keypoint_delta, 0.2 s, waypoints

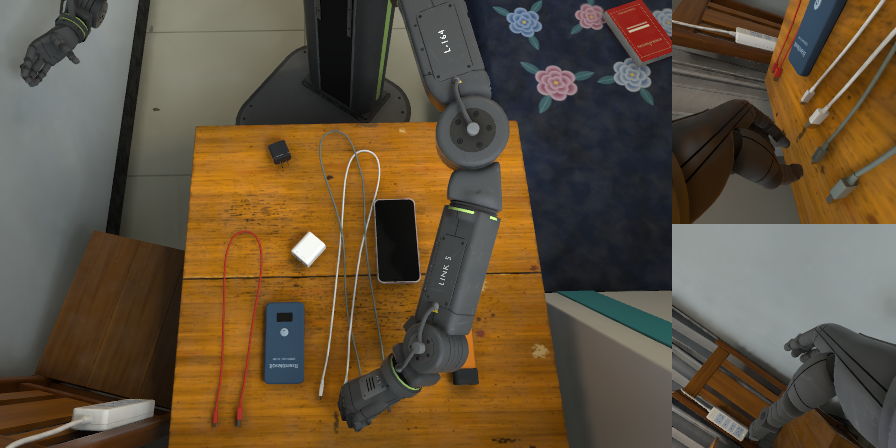R -582 853 642, 39 -17 -90, -92 -4 -39, 81, tips 13 -10 103, 18 89 104, 3 90 105, -11 90 102, -24 88 86. L 38 858 -17, 0 87 -50, 99 7 12, 13, tips 13 -21 105, 13 -57 105, 5 -37 63, -8 -34 55, -18 -32 50. Base. Camera 1551, 0 94 34, 100 0 0

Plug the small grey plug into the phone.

R499500500501500500501500500 L505505494515494494506498496t500500500i500500500m500500500r500500500l500500500 B500500500
